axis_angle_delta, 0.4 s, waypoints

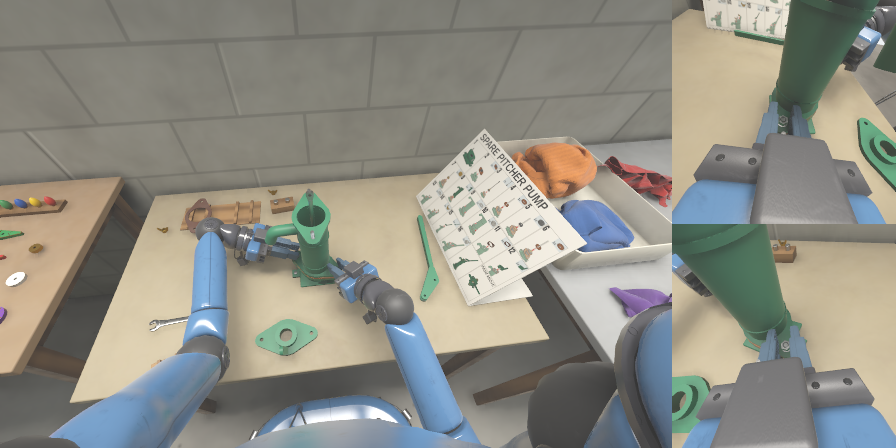R 479 -52 74, 76 45 -48, 51 -86 0, 19. L 542 59 74, -16 -93 -33, -99 17 0, 19. Base. Camera 107 -9 716, 63 -7 -78, -11 -99 0

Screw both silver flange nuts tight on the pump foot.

right position: 0.0 0.0 -0.1; rotation: -0.01 0.00 1.00 15.9; gripper: 1.9
left position: -0.1 0.0 0.0; rotation: 0.03 0.00 1.00 15.9
base: 0.0 0.0 0.0
